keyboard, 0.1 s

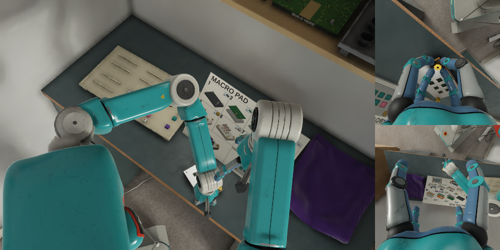R 163 686 269, 0 100 0, -26 0 97, 126, tips 0 -73 123, 72 0 123, 0 72 123, -72 0 123. L 110 1207 361, 1 100 2, -69 2 -72, 21, tips 0 17 124, 18 0 124, 0 -17 123, -17 0 123. Base. Camera 1245, 3 88 48, 100 -4 0

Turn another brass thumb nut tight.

L> q13 x1
